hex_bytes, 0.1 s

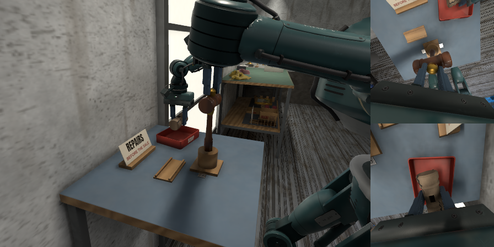R -19 309 847, 1 100 1, -94 1 35, 37. L 79 134 638, 0 100 0, 78 0 62, 27. Base. Camera 390, 1 35 94, 100 -2 0

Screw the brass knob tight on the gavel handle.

800800800800800800FFF7FF8038067F57FD6ACDC4800800800
